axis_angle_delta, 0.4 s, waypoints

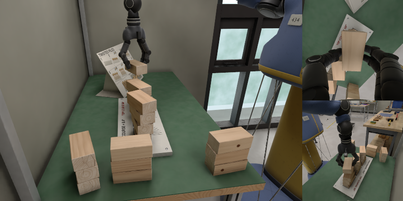R 744 -354 249, -1 0 -100, -96 -27 1, 55, tips 0 -39 177, 15 38 178, -15 38 178. Base. Camera 961 539 486, -29 -86 -43, -95 32 0

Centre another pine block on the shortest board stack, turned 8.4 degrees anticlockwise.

position: -0.1 -0.1 -2.1; rotation: 0.09 0.09 -0.99 0.5; gripper: 4.0; thumb: 0.0 1.5 -0.3; index: 0.0 -1.1 -0.2; middle: 0.0 -1.1 -0.2
